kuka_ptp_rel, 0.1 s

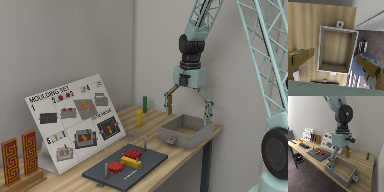R joints 74 30 116 0 34 -124, 215 -635 82, 0 0 -100, -77 64 0, 176. Torso joints 16. Base. Camera 515 907 702, -7 -95 -31, -100 6 2

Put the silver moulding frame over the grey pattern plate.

PTP_REL {A1 0.03, A2 0.62, A3 0.36, A4 -0.01, A5 -0.98, A6 -0.02}
